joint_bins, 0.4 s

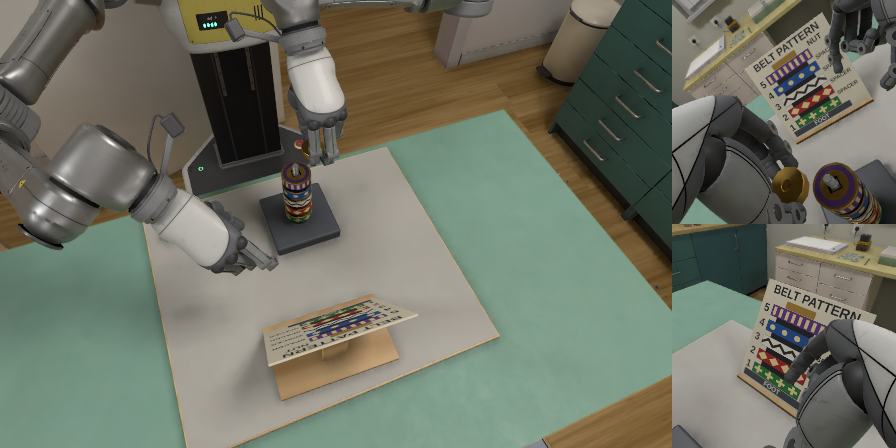R joints 72 49 -45 69 -84 64 -160, 736 -98 994, -19 48 -85, 94 34 -1, 43, tips 12 10 131, 16 92 132, 7 47 80, -11 43 71. L joints 92 44 -64 118 66 -100 95, 619 31 1031, 0 0 -100, -100 -10 0, 29, tips 15 -26 134, 26 -72 135, 6 -71 135, -11 -47 60. Torso joints 580. Base. Camera 1077 -111 1561, -49 20 -84, 34 94 3

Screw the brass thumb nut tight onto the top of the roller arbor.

128 128 128 128 128 128 128 106 128 128 128 128 128 128 128 128 128 128 128 128 129 124 127 125 127 127 129 35 128 128 128 128 128 128 128 128 128 128 128 128 128 128 128 128
